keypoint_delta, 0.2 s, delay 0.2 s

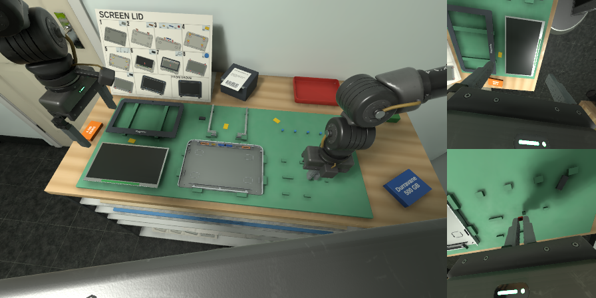R 266 568 267, 0 100 0, 100 0 -10, 9. L -301 391 323, 0 100 0, -22 0 -97, 110. Base. Head -7 58. Camera 625, 0 85 53, 100 0 0

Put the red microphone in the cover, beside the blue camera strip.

R438491535505500499496500500 L500500501 B500500500 E501500
